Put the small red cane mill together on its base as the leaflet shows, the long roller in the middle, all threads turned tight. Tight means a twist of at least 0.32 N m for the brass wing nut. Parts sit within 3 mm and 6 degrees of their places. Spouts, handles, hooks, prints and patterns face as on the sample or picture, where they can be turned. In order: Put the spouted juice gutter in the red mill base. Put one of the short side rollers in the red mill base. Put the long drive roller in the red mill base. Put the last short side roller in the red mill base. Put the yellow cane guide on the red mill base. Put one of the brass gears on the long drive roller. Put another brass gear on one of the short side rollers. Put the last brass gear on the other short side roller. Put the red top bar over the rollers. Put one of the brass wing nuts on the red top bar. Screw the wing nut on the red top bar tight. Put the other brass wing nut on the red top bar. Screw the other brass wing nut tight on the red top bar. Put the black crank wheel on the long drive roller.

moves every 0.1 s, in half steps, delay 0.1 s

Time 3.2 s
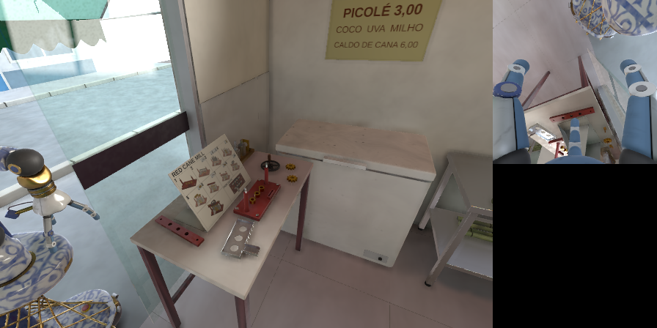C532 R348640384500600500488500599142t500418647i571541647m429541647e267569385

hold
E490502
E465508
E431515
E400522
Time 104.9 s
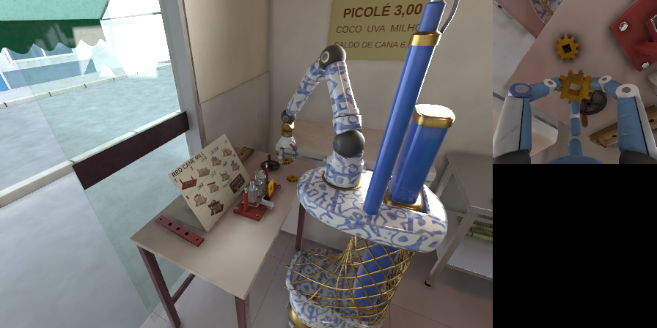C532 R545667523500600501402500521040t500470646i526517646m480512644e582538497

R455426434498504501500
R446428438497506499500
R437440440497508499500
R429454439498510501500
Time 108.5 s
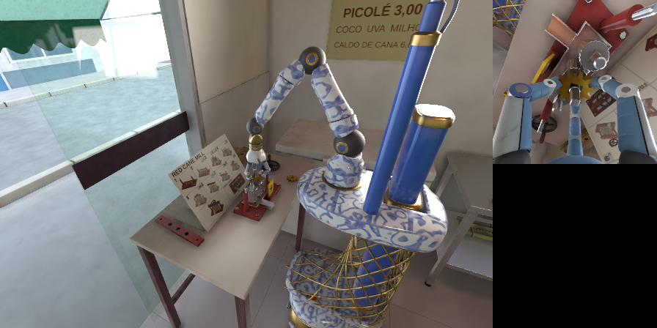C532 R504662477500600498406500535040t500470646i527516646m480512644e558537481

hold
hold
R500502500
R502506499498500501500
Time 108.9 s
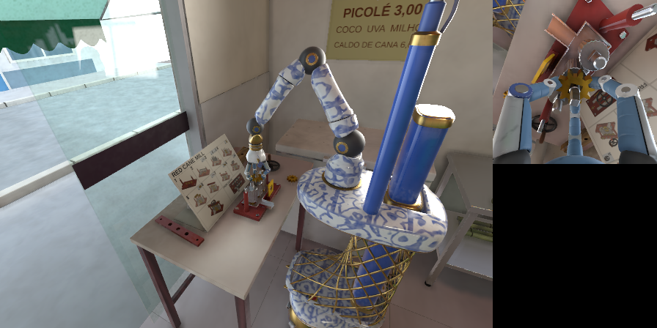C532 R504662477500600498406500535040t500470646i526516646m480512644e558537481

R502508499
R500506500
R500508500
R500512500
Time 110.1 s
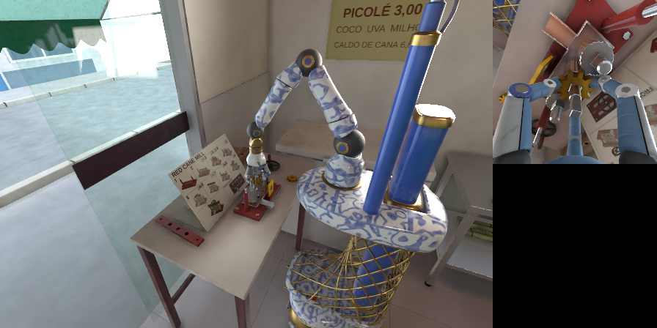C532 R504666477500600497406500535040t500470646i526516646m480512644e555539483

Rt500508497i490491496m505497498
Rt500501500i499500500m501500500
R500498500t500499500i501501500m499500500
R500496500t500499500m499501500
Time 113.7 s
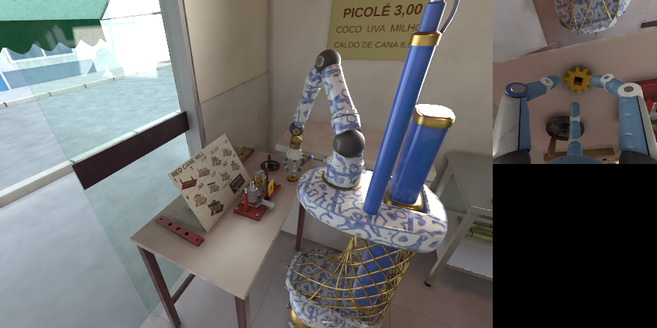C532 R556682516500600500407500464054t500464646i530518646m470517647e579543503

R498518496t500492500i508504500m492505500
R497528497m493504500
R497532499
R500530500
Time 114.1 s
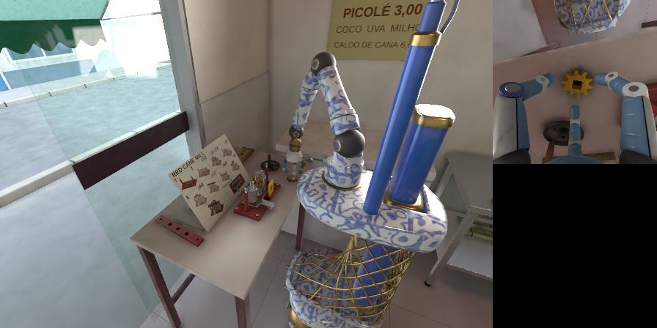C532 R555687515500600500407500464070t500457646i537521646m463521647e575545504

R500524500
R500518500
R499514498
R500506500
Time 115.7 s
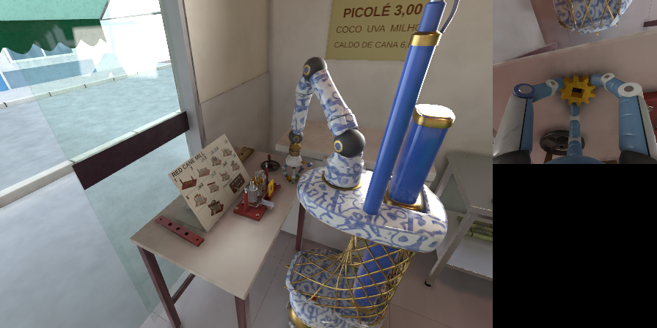C532 R555692515500600500407500464049t500472646i532517647m471517647e568549506

R500500500t500511495i479489492m520489491
R500496500t500513495i478489492m522489491
R497484499i479491492
R495470498500498500500m522491492
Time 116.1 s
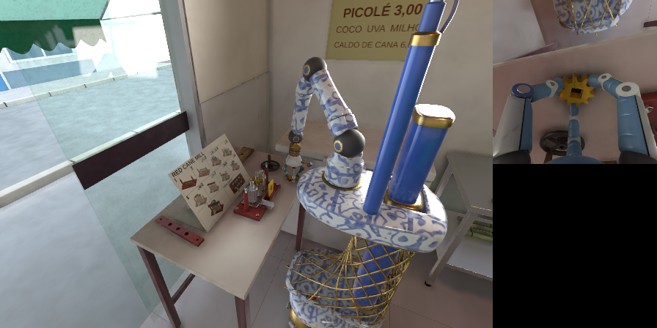C532 R555692515500600500407500464041t500475645i528513645m473513646e568549506

R487454495500496500500t500512496i479492492
R475434491500492500500
R464418487500490500500m522490491
R459412485500486500500i478491492
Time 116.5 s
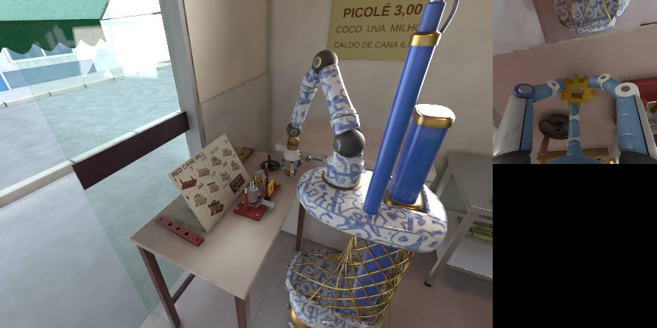C532 R551680514500600500408500460040t500476645i527514645m473514646e576543502

R455410480498482501500
R450412475498480501500
R447418468498480501500e521472452
R442426461498480501500
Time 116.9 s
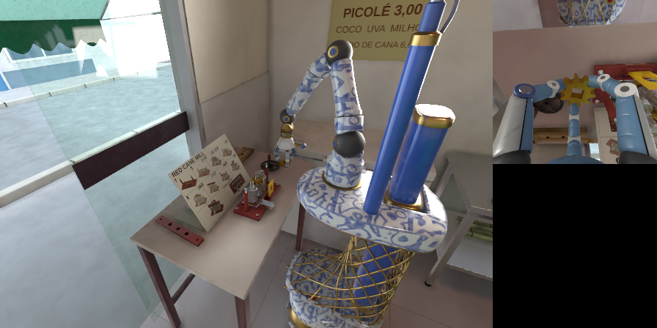C532 R542662509500600501414501449040t500476645i527513646m473513646e584534490

R436436456498480501500
R428452448498480501500
R424472448498482501500
R424492450498486501500
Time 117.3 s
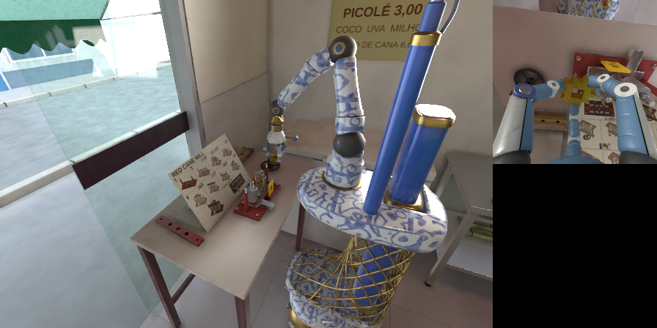C532 R527649499500600500423501437040t500476645i527513646m473513646e584530482

R432506457498488501500
R447514466499492503500
R464518476499494503500
R476516484
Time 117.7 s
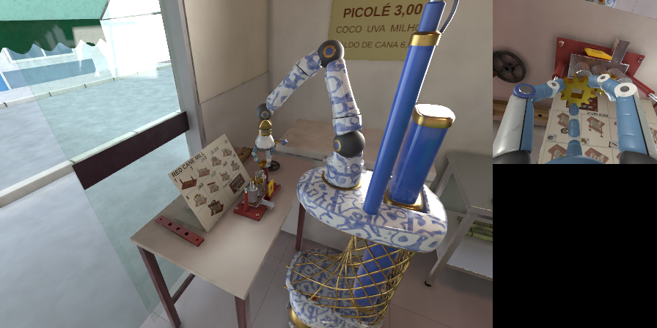C532 R514651490500600500428500431040t500476645i527513646m473513646e575533486

R483514490500498500500t500512496i477492491m523491491
R490512496
R497508497
R500502500t500512495i477490491m524490490
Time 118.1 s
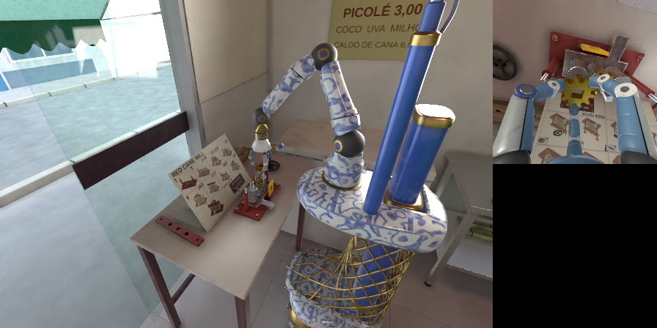C532 R511655489500600500429500430040t500476645i527514646m473514646e570535488

hold
hold
hold
Rt500513494i478488490m523488490
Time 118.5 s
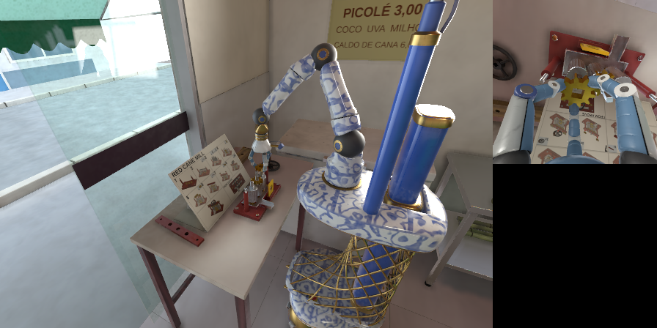C532 R511655489500600500429500430040t500476645i527514646m473514646e570536488

hold
hold
R499508498498500501500
R499518498
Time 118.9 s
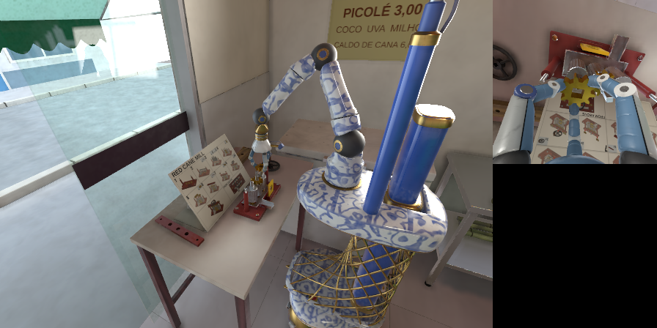C532 R511655488500600500429500430040t500476645i527513646m474514646e570536488

R500524500
R500522500
R502518499
R501514497
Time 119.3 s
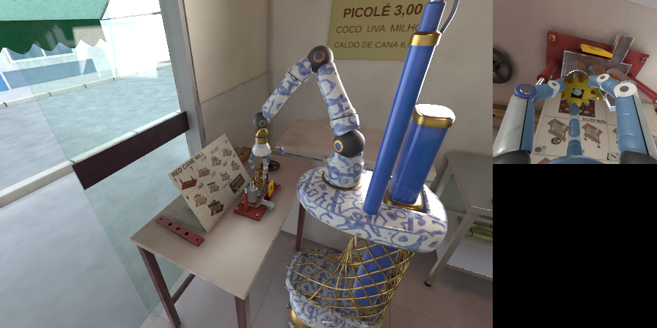C532 R511660488500600499429499430040t500476645i527513646m474514646e567538491

R500506500
hold
hold
hold
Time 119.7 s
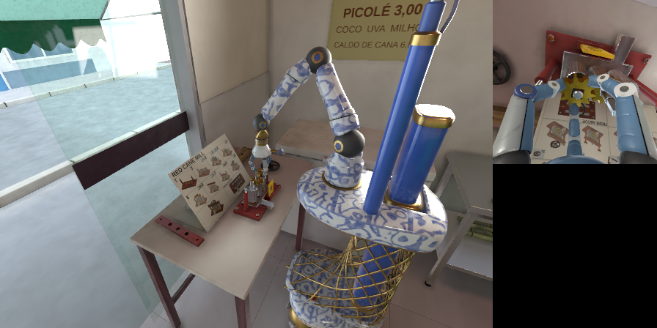C532 R511661488500600499429499430040t500476645i527513646m474514646e566539491

hold
R500502500
R500506500498500501500
R500506500
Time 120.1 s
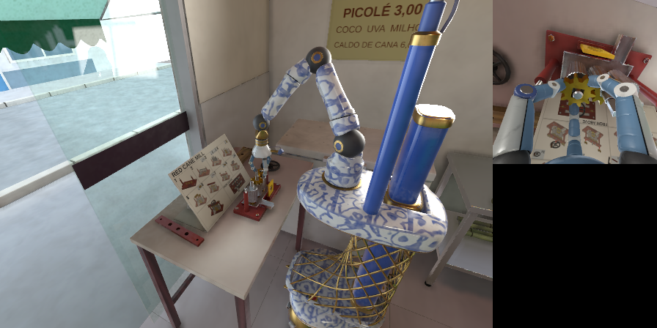C532 R511662488500600499429499430040t500476645i527513646m474514646e566539491

R500508500
R499510498
R499512498
R500512500
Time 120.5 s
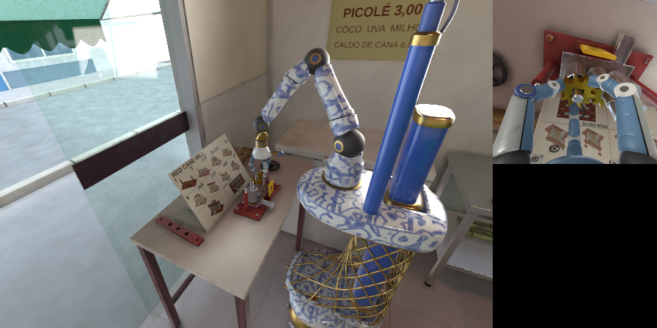C532 R511664488500600498429498430040t500476645i527513646m474514646e565540492

R502508499
R500504500
hold
hold
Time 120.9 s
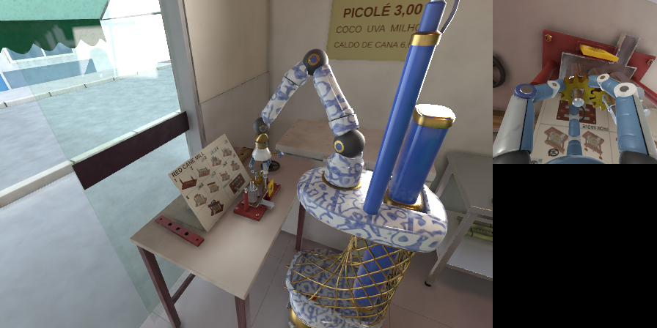C532 R511666488500600498429498430039t500476645i527513646m474514646e564541493

hold
hold
Rt500511496i479491492m520490492
R501500502t500502499i489496496m511495496
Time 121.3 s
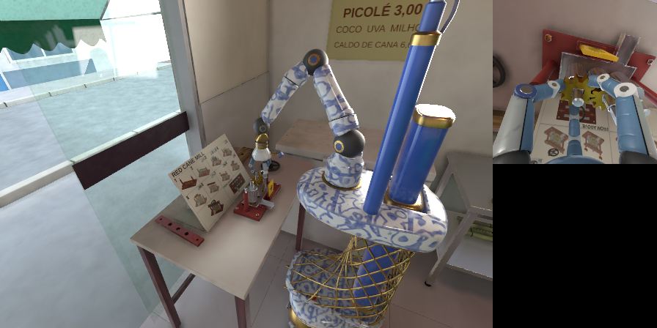C532 R511666488500600498429498430039t500477645i527513646m474514646e564541493

R501498502t500492501i499502500m500502500
R500496500t500489501i503505500m496504500
R500488500t500489501i503505500m496505500
R500474500i502505500m497504500
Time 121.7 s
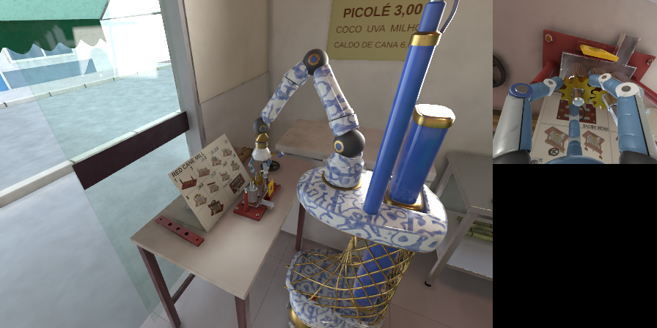C532 R511665488500600498429498430050t500468646i530516647m471516647e564540493

R500452500t500498500i501503500
R500438500i500501500m499500500e538476482
R500438500i500499500m500499500e537478480
R500448500e528482479
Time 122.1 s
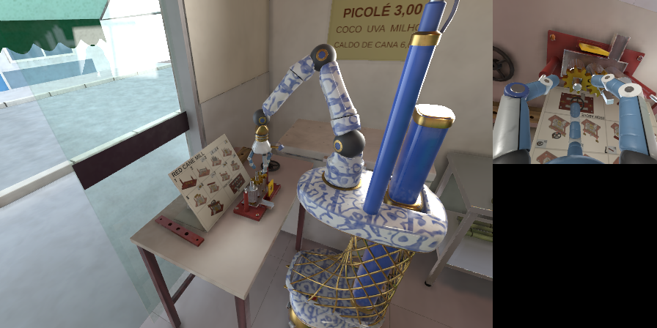C532 R511654488499600498429498430057t500464646i531519647m469518647e570536490

R498460501
R500470500
R500480500
R498486501
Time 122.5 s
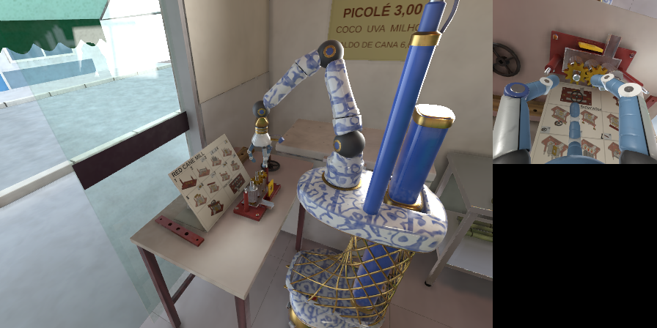C532 R511646488499600498429498430056t500464646i531518647m469518647e575533485

R498492501
hold
hold
hold
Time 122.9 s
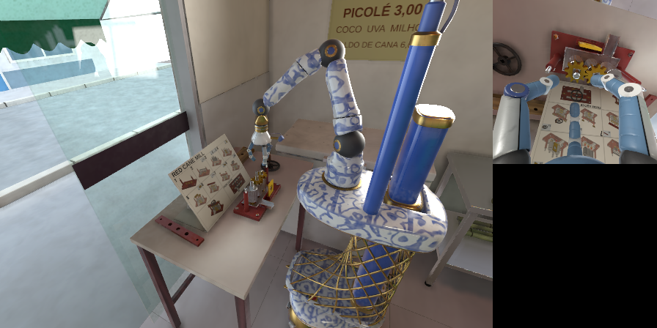C532 R511645488500600498429498430056t500464646i531518647m469518647e575532485

B503499500
B510497500
B520495500
B529493500
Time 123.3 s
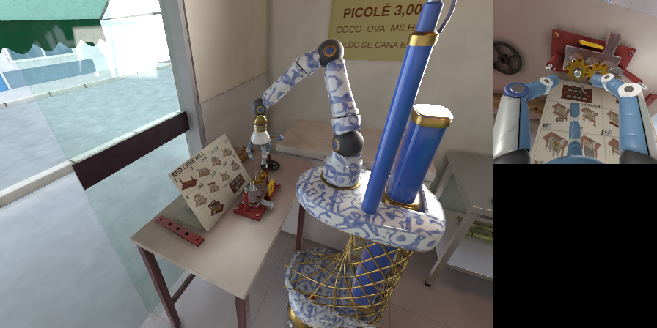C532 R509645490499600498429498430056t500464646i531518647m469518647e574532486

B535491500
B538490500
B535491500
B529493500
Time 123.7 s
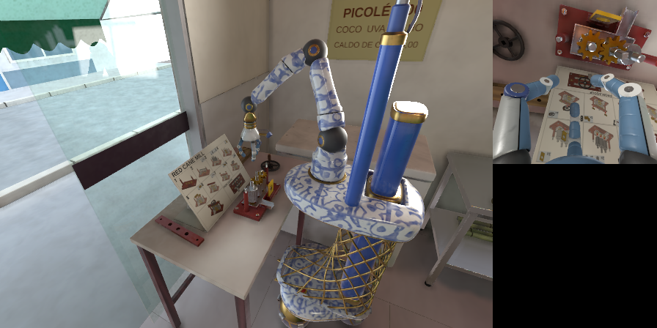C532 R497645501500600498429498430056t500464646i531518647m469518647e563532496

B521495501
B511497501
hold
hold
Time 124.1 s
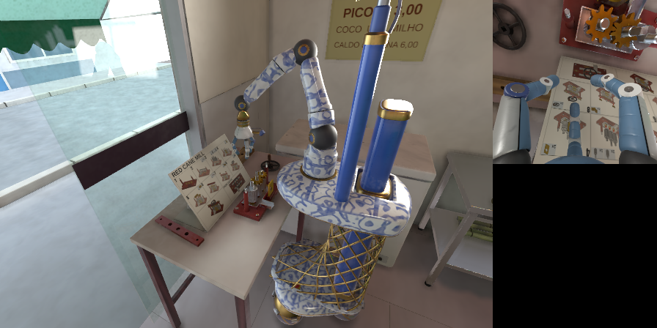C532 R491645506500600498429498430056t500464646i531518647m469518647e556532502

hold
hold
R496488502t500498500i501501500m499501500
R488472503500502500500t500493500i506503500m494504500
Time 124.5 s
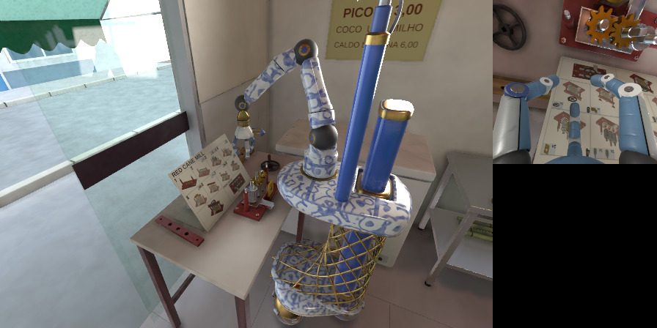C532 R491645506500600498429498430056t500464646i531518647m469518647e556532502

R473454507500506500500t500492500i507504500m493504500
R456438514500512500500
R441428520500520500500
R432426524500524500500
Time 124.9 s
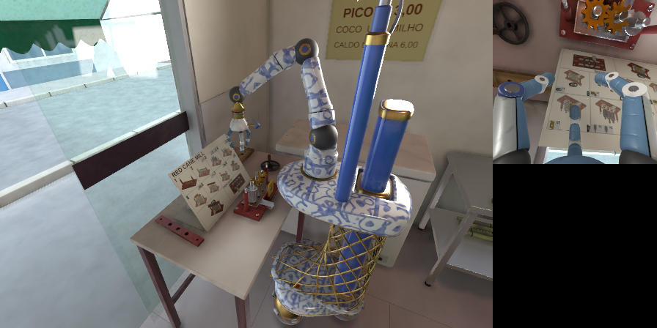C532 R484634508499600498425498434070t500456646i537522647m463521647e556532500

R425432527502526499500
R420438532502530499500
R416444531500532500500
R412448533500532500500
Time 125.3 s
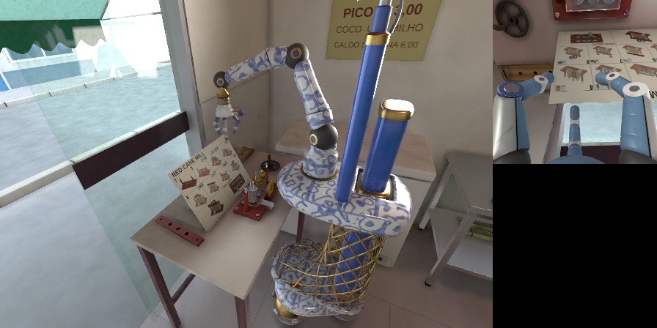C532 R467619514500600499413499451072t500456646i538522647m462522646e547536503

R408456534503530501500
R407468533503528501500
R412488528503526501500
R419508525503522501500
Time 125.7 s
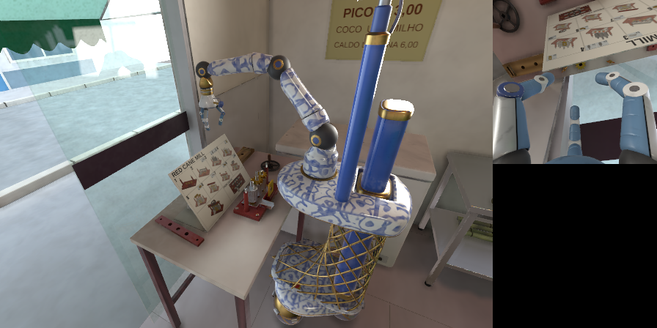C532 R448610521500600499404500471072t500456646i538522647m462522646e531546507

R436532518503516501500
R452550514503512501500
R464570508503508501500
R474586505e480538515
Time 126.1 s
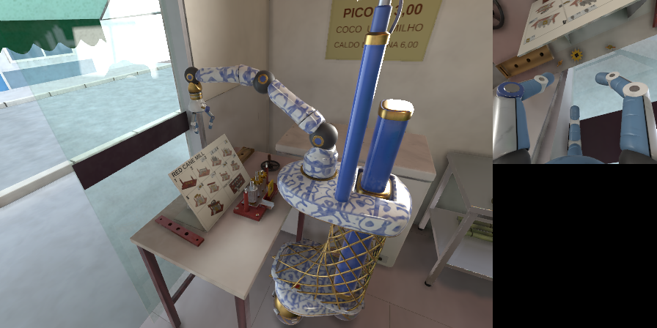C532 R435618524500600500402500482072t500456646i538522647m462522646e515560506

R484600503501502502500
R490604502
R495604498
R497604497
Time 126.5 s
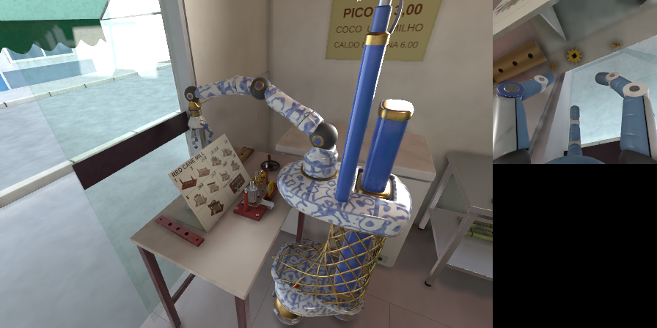C532 R432640524500600500401500484072t500456646i538522647m462522646e512567510

R497606499
R499606498
R499600498500500500500
R501592497
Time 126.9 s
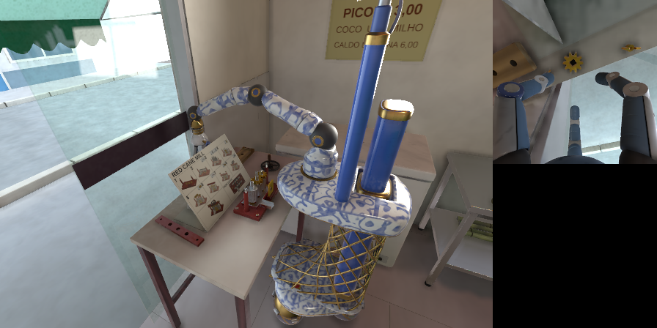C532 R432663524500600500401500484072t500456646i538522647m462522646e509575512

R500576500
R500556500
R500540500
R500528500
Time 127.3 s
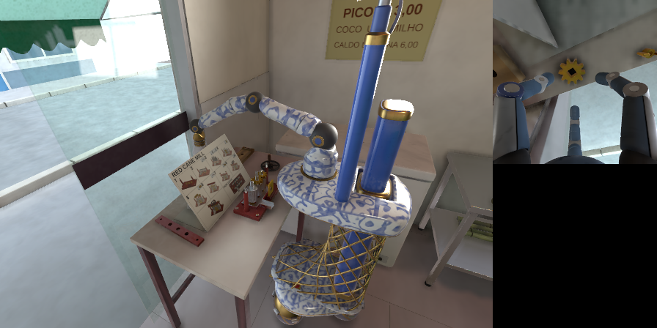C532 R432678524500600500401500484072t500456646i538522647m462522646e506583513

R501518502e501514508
R500512500
hold
hold
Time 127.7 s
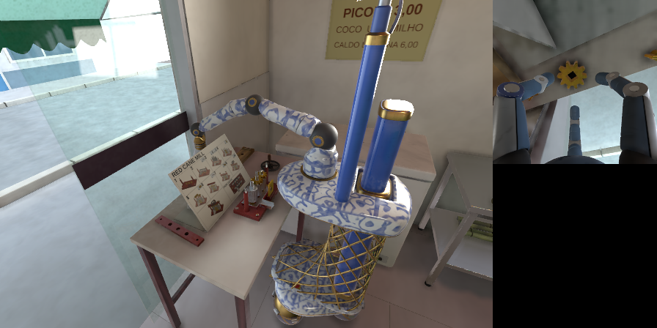C532 R432682524500600500401500484072t500456646i538522647m462522646e506586514

hold
R501500502
hold
hold
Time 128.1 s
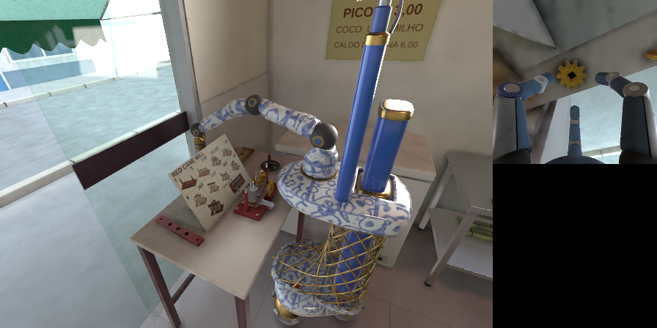C532 R432682524500600500401500484072t500456646i538522647m462522646e506586514

hold
R503508501
R506520504
R506530504
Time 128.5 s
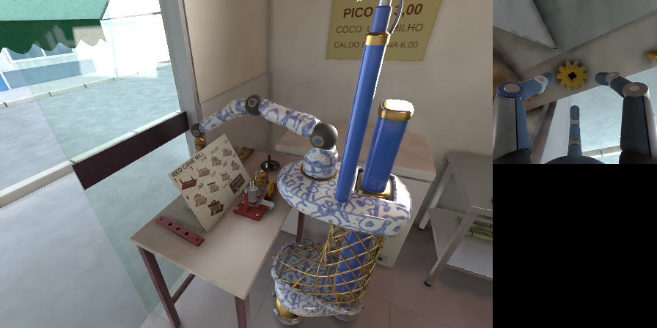C532 R432683524500600500401500484072t500456646i538522647m462522646e506587514

R504536505
R503534501
R503526501
R502520499
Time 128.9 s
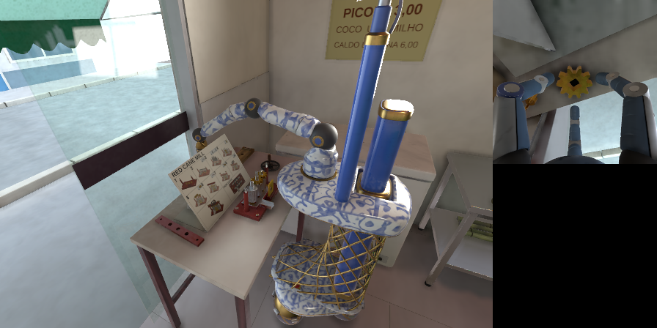C532 R433690525500600500401500484072t500456646i538522647m462522646e505591515

R500514500
hold
hold
hold
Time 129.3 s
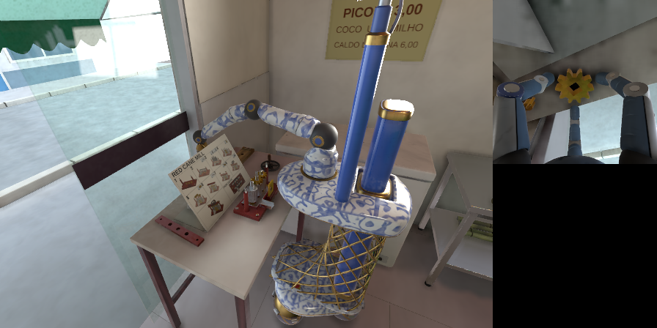C532 R433693525500600500401500484072t500456646i538522646m462522646e505592515

R500502500
hold
hold
Rt500505500i495498500m505498500
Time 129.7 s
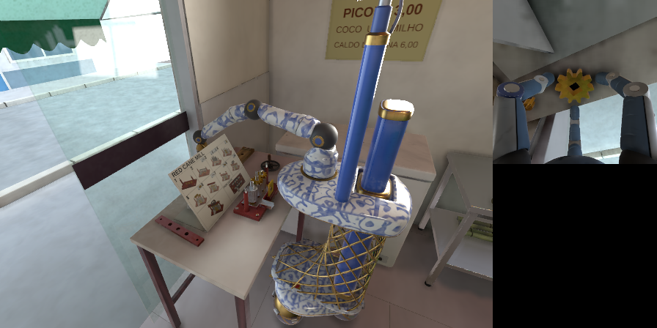C532 R433693525500600500401500484072t500456646i538522646m462522646e505592515

Rt500511500i490495500m510495500
Rt500512500i490494500m510494500
Rt500512500i490494500m510494500
Rt500498500i490494500m510494500
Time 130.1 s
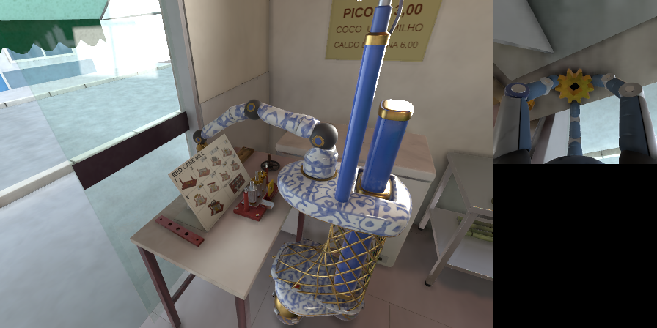C532 R433693525500600500401500484054t500466647i531518646m470517647e505592515

Rt500502499i496498499m503499499
Rt500509497i489493496m508496496
Rt500517495i482489492m514492493
R501500502t500518494i480488491m515491492
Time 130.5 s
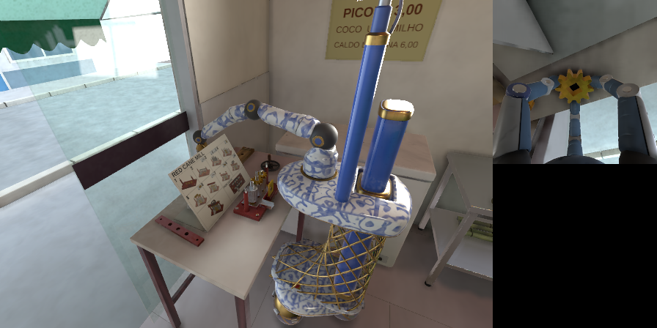C532 R433693524500600499401500484045t500467646i528517646m477513645e505592515

R501496502t500517494i480486491m515491493
R500482500m514492494
R500464500t500517494
R500442500500502500500i482486492
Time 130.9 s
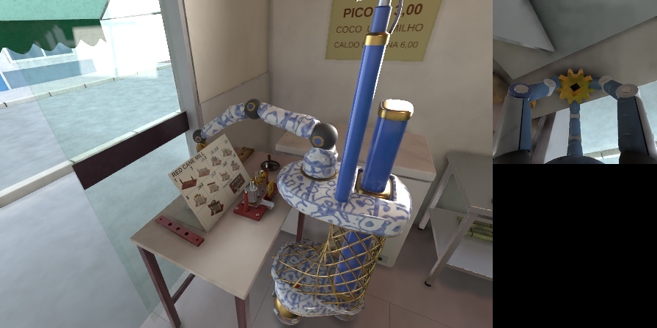C532 R433691525500600500401500484041t500469646i526517645m480512644e505592515

R500418500
R499400498500502500500
R499394498500504500500
R497392499
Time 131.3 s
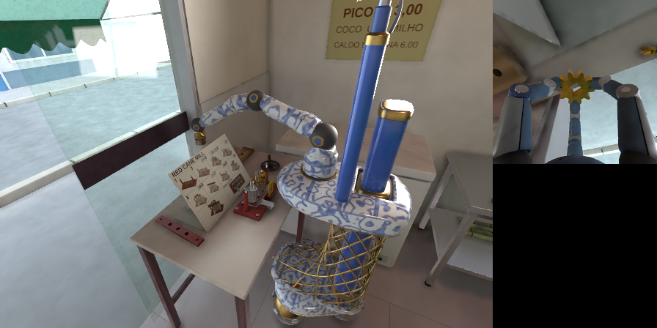C532 R433673525500600500401500485040t500470646i526517645m480512644e507581514

R497392499499504498500
R498390496499506498500e513464490
R498392494500506500500
R498394494500506500500i482485492m513493494
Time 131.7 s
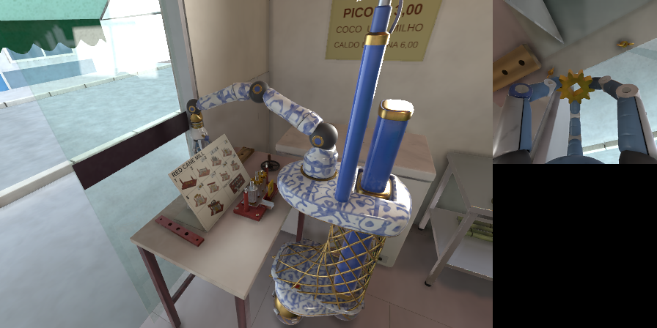C532 R432649524500600500401500489040t500470646i526517645m480512644e511571511

R499392492500506500500
R501394487499506498500
R504394483499508498500
R510404476500508500500
